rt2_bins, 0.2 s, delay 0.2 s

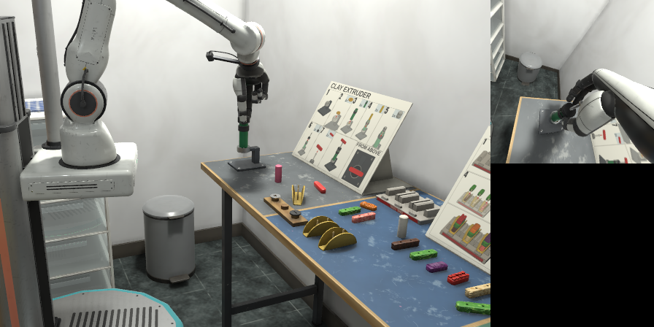R 535 164 177, 1 -1 -100, 24 97 0, 43, tips 21 34 177, 34 98 178, 9 99 178, -14 57 94, -31 56 84. Base. Camera 278 -1434 549, 15 94 -32, 99 -16 1

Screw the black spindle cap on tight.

0 128 128 128 129 128 146 175 128 128 128 128 128 128 128 128 128 128 128 128 128 128 128 128 128 128
